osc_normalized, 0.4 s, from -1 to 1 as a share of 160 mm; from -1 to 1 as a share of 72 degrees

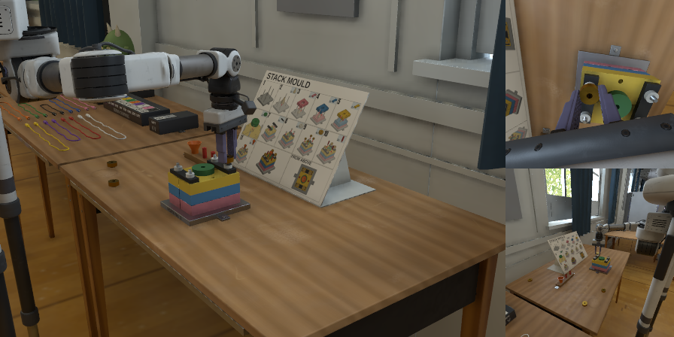R 662 -90 132, 1 1 -100, -76 -65 -1, 27. Base. Camera 384 -1382 564, 24 91 -33, 96 -26 -2

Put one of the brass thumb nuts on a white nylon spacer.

[0.003, 0.005, -0.001, 0.002, 0.009, -0.623, 1.00, 0.000, 0.000, 0.000]
